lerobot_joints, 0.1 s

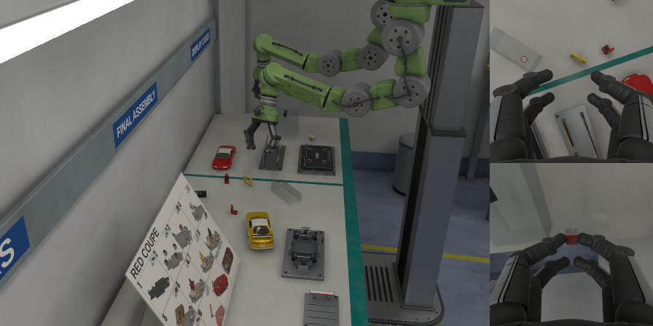R joints 19 13 48 44 34 -128 31, 557 -415 118, -2 -20 -98, 99 -12 0, 13, tips 18 -14 147, 18 15 146, -18 11 145, -18 -10 145. L joints -17 -16 74 47 112 128 -55, 515 157 122, 13 35 -93, 93 -36 -1, 50, tips 18 33 147, 18 -33 147, -18 -33 147, -18 33 147. Torso joints 750. Base. Camera 343 1810 875, 12 -89 -44, -99 -14 0
{"right_j1.pos": 18.7, "right_j2.pos": 12.6, "right_j3.pos": 48.5, "right_j4.pos": 44.3, "right_j5.pos": 34.0, "right_j6.pos": -128.0, "right_j7.pos": 31.1, "right_grip.pos": 10, "right_thumb_x.pos": 18.4, "right_thumb_y.pos": -13.9, "right_thumb_z.pos": 146.7, "right_index_x.pos": 18.4, "right_index_y.pos": 15.2, "right_index_z.pos": 146.2, "right_middle_x.pos": -18.4, "right_middle_y.pos": 10.6, "right_middle_z.pos": 144.9, "right_ring_x.pos": -18.4, "right_ring_y.pos": -10.4, "right_ring_z.pos": 144.7, "left_j1.pos": -17.3, "left_j2.pos": -16.5, "left_j3.pos": 74.0, "left_j4.pos": 46.9, "left_j5.pos": 112.0, "left_j6.pos": 128.0, "left_j7.pos": -54.7, "left_grip.pos": 40, "left_thumb_x.pos": 18.4, "left_thumb_y.pos": 33.1, "left_thumb_z.pos": 146.6, "left_index_x.pos": 18.4, "left_index_y.pos": -32.9, "left_index_z.pos": 146.5, "left_middle_x.pos": -18.4, "left_middle_y.pos": -32.6, "left_middle_z.pos": 146.7, "left_ring_x.pos": -18.4, "left_ring_y.pos": 32.5, "left_ring_z.pos": 146.9, "t1.pos": 750.0, "forward.pos": 0.0, "left.pos": 0.0, "turn_left.pos": 0.0}

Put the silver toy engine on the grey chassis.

{"right_j1.pos": 18.6, "right_j2.pos": 12.4, "right_j3.pos": 48.5, "right_j4.pos": 44.4, "right_j5.pos": 33.9, "right_j6.pos": -128.0, "right_j7.pos": 31.2, "right_grip.pos": 0, "right_thumb_x.pos": 18.4, "right_thumb_y.pos": -9.9, "right_thumb_z.pos": 144.7, "right_index_x.pos": 18.4, "right_index_y.pos": 10.2, "right_index_z.pos": 144.2, "right_middle_x.pos": -18.4, "right_middle_y.pos": 9.6, "right_middle_z.pos": 144.9, "right_ring_x.pos": -18.4, "right_ring_y.pos": -9.4, "right_ring_z.pos": 144.7, "left_j1.pos": -17.2, "left_j2.pos": -16.6, "left_j3.pos": 74.0, "left_j4.pos": 47.1, "left_j5.pos": 112.1, "left_j6.pos": 127.9, "left_j7.pos": -54.7, "left_grip.pos": 40, "left_thumb_x.pos": 18.4, "left_thumb_y.pos": 32.7, "left_thumb_z.pos": 146.6, "left_index_x.pos": 18.4, "left_index_y.pos": -33.1, "left_index_z.pos": 146.5, "left_middle_x.pos": -18.4, "left_middle_y.pos": -32.8, "left_middle_z.pos": 146.7, "left_ring_x.pos": -18.4, "left_ring_y.pos": 32.5, "left_ring_z.pos": 146.8, "t1.pos": 750.0, "forward.pos": -8.7, "left.pos": 25.9, "turn_left.pos": 0.0}
